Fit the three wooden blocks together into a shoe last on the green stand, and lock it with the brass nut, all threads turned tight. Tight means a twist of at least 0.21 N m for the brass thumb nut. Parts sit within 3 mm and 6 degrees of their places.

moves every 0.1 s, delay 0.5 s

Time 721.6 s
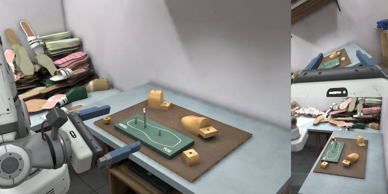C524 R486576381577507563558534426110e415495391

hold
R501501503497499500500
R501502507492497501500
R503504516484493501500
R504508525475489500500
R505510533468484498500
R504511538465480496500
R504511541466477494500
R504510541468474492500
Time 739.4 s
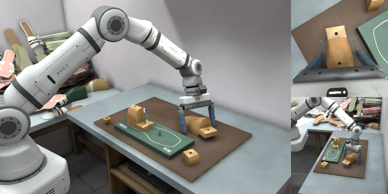C524 R545640483510594466406498466110e472533463

R500500500500500500490
R500500500500500500490
R500500500500500500490
hold
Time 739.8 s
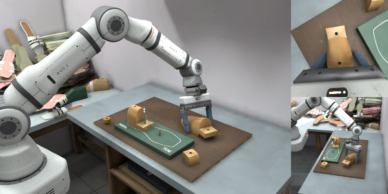C524 R545640483510594466406498466083e472533463

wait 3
R499495500500503500500
R496489499500507500500
R491481496500516500500
R485477494500526500500
R481476493500533500500
R478478493500537500500
R477479493500539500500
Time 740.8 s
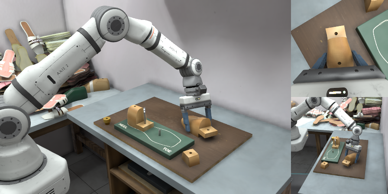C524 R545639483509594466405498469081e472533463

R477481493500539500500
R478483493500539500500
R478484494500540501500
R478484494500540501500
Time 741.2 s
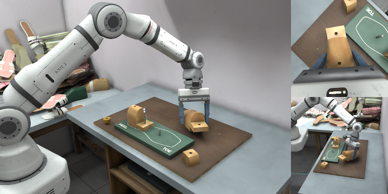C524 R540631481498593465400499501081e470530461

R479485495500539501500
R479486495500539500500
R480487495500539500500
R480487496500539500500
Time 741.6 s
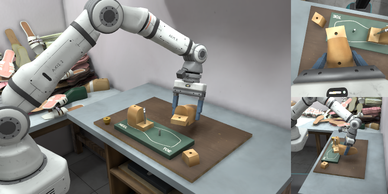C524 R530624478480593470416500555081e468525457

R480487496500539500500
R481489496500540500500
R482490495500540500500
R483492495500539500500
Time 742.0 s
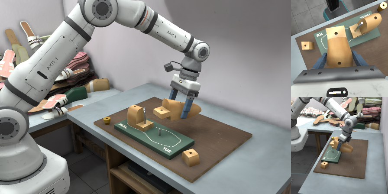C524 R522618476467593486460500592081e465519450

R483494495500538500500
R485499496500533500500
R489504496500526500500
R494508498500516500500
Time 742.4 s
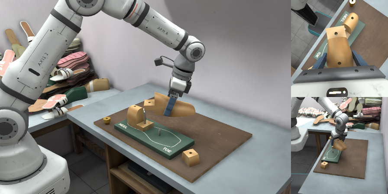C524 R513613475465593506517500599081e458511443

R497509498
R499506499500501500500
hold
hold
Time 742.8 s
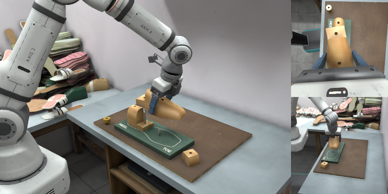C524 R506611473474593524569501572081e447502435

hold
R500503500501500501500
R500507500
R500507500
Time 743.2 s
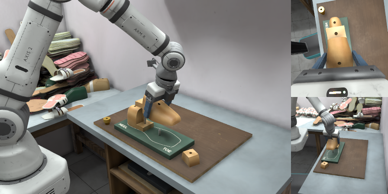C524 R505615472477594527576501565081e447502435

R500505500
R500504500
R500505500
R500505500
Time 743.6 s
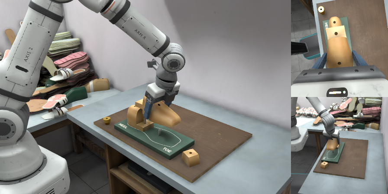C524 R505616472476593527576501565081e448502435

R499505500
R500506499
R500506499
R500506500
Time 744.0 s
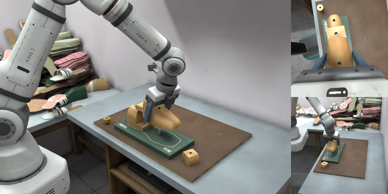C524 R505619472476593527576501565081e450503435

R500505500
R500503500
hold
hold
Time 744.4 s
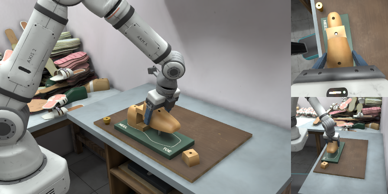C524 R505622472476593527576501565081e451504436

hold
R499501499
R500504499
R500507500
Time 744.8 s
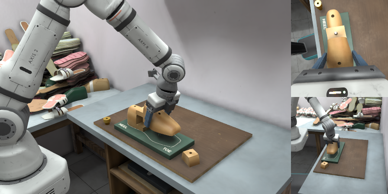C524 R505624472476593527576501565081e452505436

R500509500
R500508500500500499500
R500505500
R500503500
R500504500
R500505499
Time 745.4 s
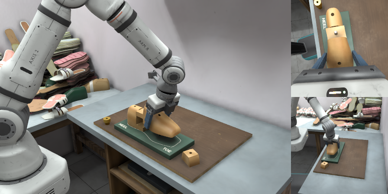C524 R504626472476593527576501565081e454506437

R500506499
R500507499
R500508500
R500507500
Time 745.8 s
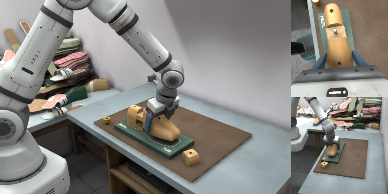C524 R504629472476593527576500565081e455507437

R500505500
R500503499
R500501499
R500500499
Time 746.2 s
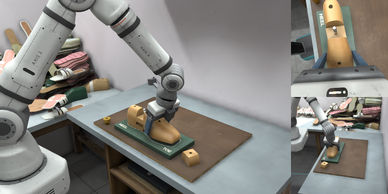C524 R504632472476593527576500565081e457509438

hold
hold
R500501500500500500519
hold
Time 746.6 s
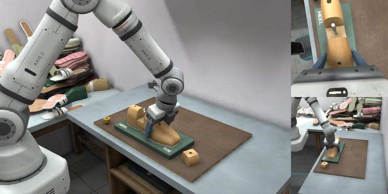C524 R504634472476593527576500565081e458510438

hold
hold
hold
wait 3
R502495497500499499500
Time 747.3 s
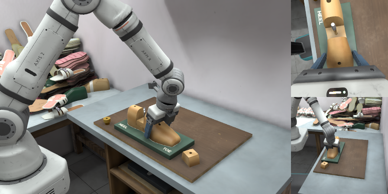C524 R505635472476593527576501565095e459510438

R504489494500498497500
R509483488501494491500
R513480481502488485462
R518481475502482478500
R520485471500477474500
R520490469497474473500
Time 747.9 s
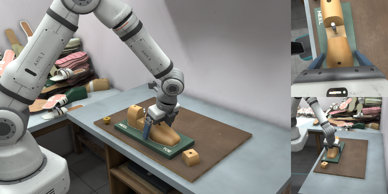C524 R505633471477594527576500565100e457509437

R520494469495472474500
R520498468492470476500
R519500468489469479500
R518503469486469483500
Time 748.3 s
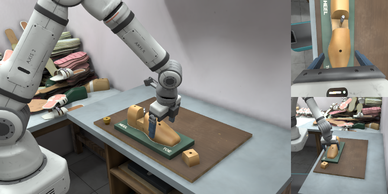C524 R510627464492596527563484576100e451504433

R517506469485470487500
R515508474486474491500
R512509480488479495500
R508510488492486497500
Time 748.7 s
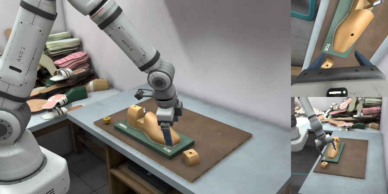C524 R520624450520595523512474596090e444500427

R506508493496493499500
hold
R500501500
hold
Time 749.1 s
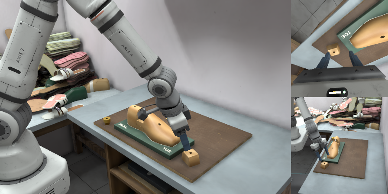C524 R526626439528595516473492596062e447501424

hold
R501505500
R503510501
R505515502
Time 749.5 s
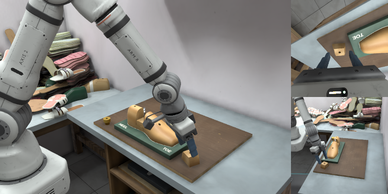C524 R529629435528595513460499592062e450503424

R505517503
R505516502
R504513501
R503509501
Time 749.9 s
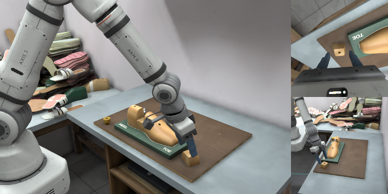C524 R529630435528595513460499592062e451503424

R501505501
R501502500
hold
hold
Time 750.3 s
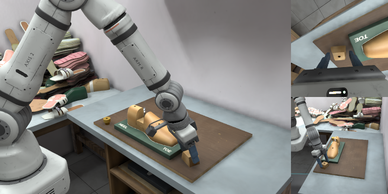C524 R531637436528595513460499592062e457507425

R500500500500500500460
R500500500500500500460
R500500500500500500460
R500499500500500500460
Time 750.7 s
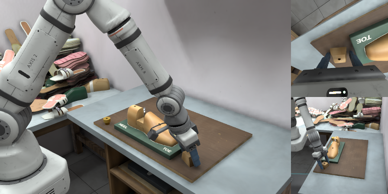C524 R531639437528595513460499592062e459508425

R500499500500500500490
R500499500500500500490
R500500500500500500490
hold
hold
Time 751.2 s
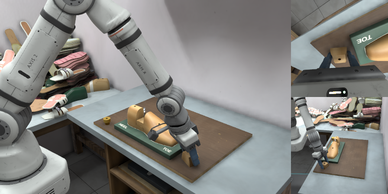C524 R532640437528595513460499592049e459508425

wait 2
R499493501500501500500
R497485503500503500500
R492476510499507500500
R487472517499512500500
R484472522500516500500
R481475524501518500500
R480478526500520500500
